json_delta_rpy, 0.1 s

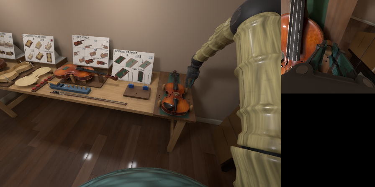R 859 -481 95, 0 1 -100, -29 -96 -1, 18. Base. Head -5 43. Camera 133 -8 706, 73 -6 -68, -9 -100 0

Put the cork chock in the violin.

{"arm": {"position": {"x": 0.1, "y": 0.8, "z": -1.2}, "grip": 0.00}}
